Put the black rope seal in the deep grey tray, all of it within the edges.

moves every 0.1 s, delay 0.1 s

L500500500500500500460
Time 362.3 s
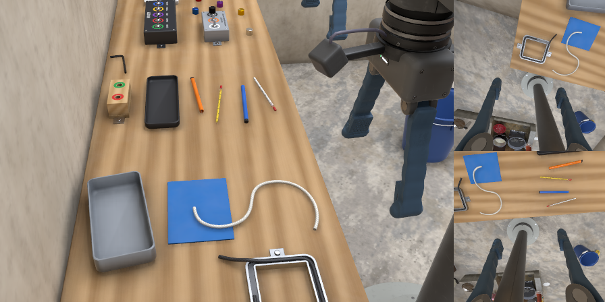C539 R543587454500600500483500599124e553541535 L544590358500600500482500598124e589542289

L497502501500501500460
L493506502500502500460
L486512504500503500500
L478519507500505500500
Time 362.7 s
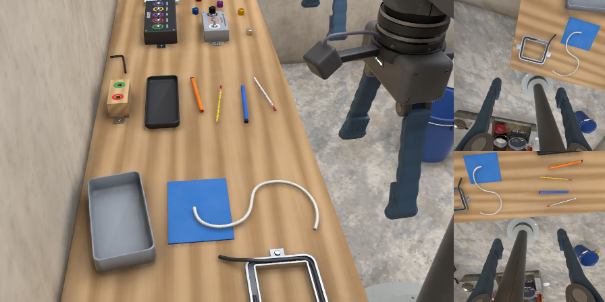C539 R543587454500600500483500599124e553541535 L542591358500600500484500599122e588542290

L468527510500507500460
L461533512500509500460
L456537513500510501460
L455539514500511501500
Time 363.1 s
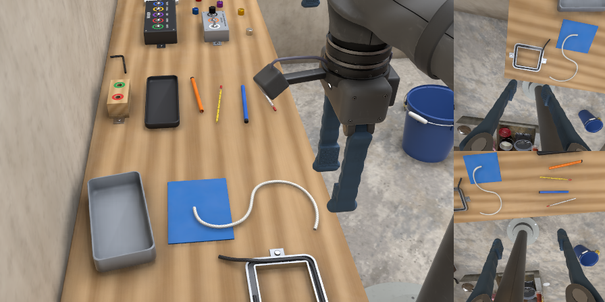C539 R543587454500600500483500599124e553541535 L531601362501600500493500600044e581545294

L454539514500511501500
L454539514500511501500
L454540514500511502500
L457543513500512502500
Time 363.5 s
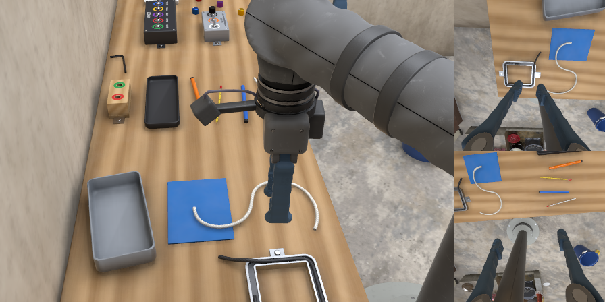C539 R543587454500600500483500599124e553541535 L517613366502600500505500600033e571551304

L462546512500511502500e479509526
L470550509500511501500e481497524
L479548506500509502500e485495519
L487545503e491504513
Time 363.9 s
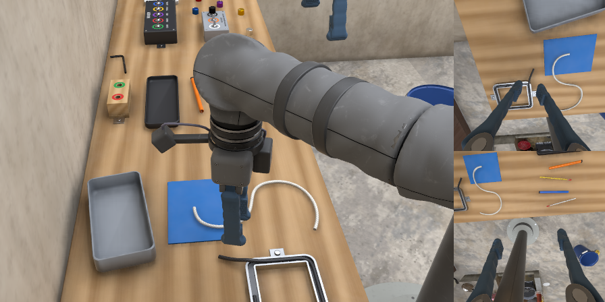C539 R543587454500600500483500599124e553541535 L503629371501600500519500598033e562554314

L494539501e496512508
L498533501501501501500
L499525501
L500517500
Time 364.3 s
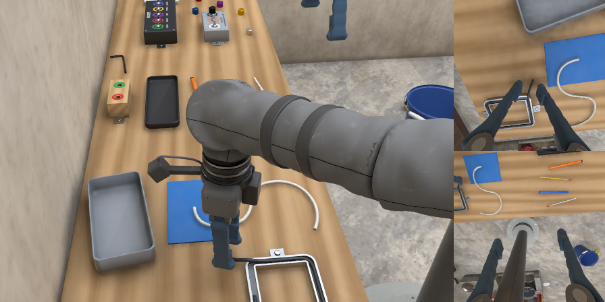C539 R543587454500600500483500599124e553541535 L500645372500600500523500597033e559557318

L500510500
hold
hold
hold
